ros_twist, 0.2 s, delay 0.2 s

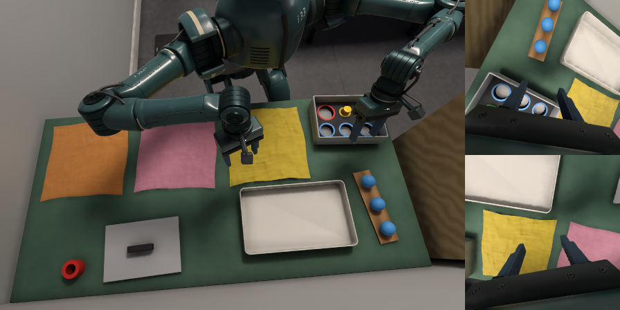R 368 -244 146, 18 0 -98, 0 -100 0, 70. L 462 100 132, 33 -19 -93, -14 -98 15, 60. Base. Camera 575 -362 798, -31 14 -94, 44 90 -1

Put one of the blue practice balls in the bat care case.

right_twist: {linear: {x: 0.000, y: 0.000, z: 0.000}, angular: {x: 0.00, y: 0.00, z: 0.00}}
right_gripper: {position: 0.070}
left_twist: {linear: {x: 0.029, y: 0.011, z: 0.015}, angular: {x: 0.20, y: -0.12, z: 0.11}}
left_gripper: {position: 0.060}
cmd_vel: {linear: {x: 0.000, y: 0.000}, angular: {z: 0.00}}
